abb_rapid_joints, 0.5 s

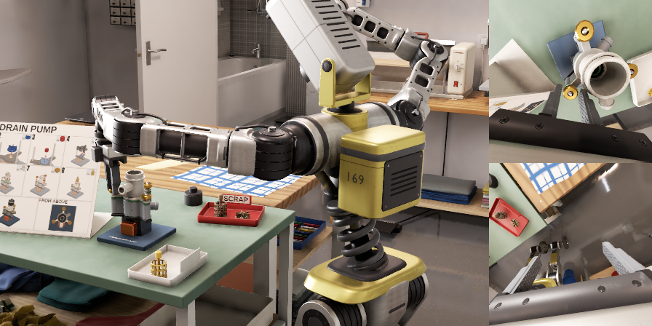R joints 145 62 -112 95 -63 115 -146, 370 -350 359, 0 0 -100, 0 -100 0, 110. L joints 96 37 -95 62 -83 91 -79, 561 276 136, -4 -3 -100, -97 24 3, 31. Torso joints 445. Base. Camera -959 1225 704, 71 -65 -27, -68 -73 0
T_ROB_R: MoveAbsJ [144.8,62.5,-112.3,95.0,-62.8,114.7,-146.3], vmax, fine, tool0;
T_ROB_R: g_MoveTo 110.0;
T_ROB_L: MoveAbsJ [95.7,37.0,-95.4,62.1,-82.6,91.5,-78.9], vmax, fine, tool0;
T_ROB_L: g_MoveTo 31.0;
Set_torso [444.6];
Set_base [0.0,0.0,0.0];

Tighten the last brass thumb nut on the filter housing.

T_ROB_L: MoveAbsJ [98.9,36.4,-98.7,60.9,-79.6,91.6,-22.2], vmax, fine, tool0;
Set_base [0.0,-0.1,0.0];
